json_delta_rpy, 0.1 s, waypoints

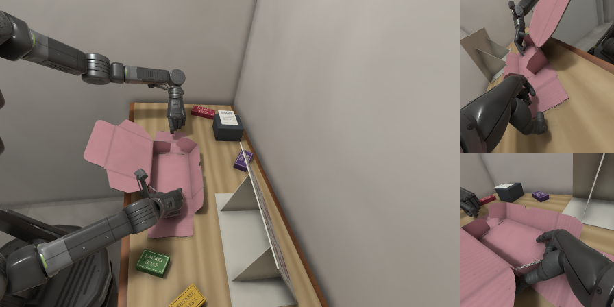R 494 76 23, -31 62 -72, 91 41 -5, 78, tips 35 -21 114, 23 101 126, 6 44 74, -10 41 66, -20 39 59. L 464 429 32, 2 -11 -99, -18 98 -11, 24, tips 17 -20 107, 16 -74 108, 6 -44 74, -10 -40 66, -21 -39 60. Base. Camera 576 -461 716, 14 75 -65, 98 -2 19

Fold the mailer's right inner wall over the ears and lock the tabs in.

{"right": {"position": {"x": -5.8, "y": 2.1, "z": -17.2}, "rotation": {"roll": -1.4, "pitch": 3.5, "yaw": 0.2}, "grip": 0.65, "thumb": {"thumb_x": 1.0, "thumb_y": 5.5, "thumb_z": 2.5}, "index": {"index_x": -6.4, "index_y": 0.0, "index_z": -0.5}, "middle": {"middle_x": 0.0, "middle_y": -0.1, "middle_z": 0.0}, "ring": {"ring_x": 0.7, "ring_y": -0.6, "ring_z": 0.1}, "little": {"little_x": -0.3, "little_y": 0.4, "little_z": 0.8}}, "left": {"position": {"x": 0.0, "y": 2.0, "z": -16.0}, "rotation": {"roll": -0.1, "pitch": -0.3, "yaw": 0.6}, "thumb": {"thumb_x": 0.0, "thumb_y": 0.1, "thumb_z": 0.0}, "index": {"index_x": -0.1, "index_y": 0.0, "index_z": -0.4}, "middle": {"middle_x": 0.0, "middle_y": 0.0, "middle_z": 0.6}, "ring": {"ring_x": -0.1, "ring_y": 0.7, "ring_z": 0.1}, "little": {"little_x": 0.6, "little_y": 0.0, "little_z": 0.3}}, "base": {"forward": 0.0, "left": -0.1, "turn_left": -0.1}}
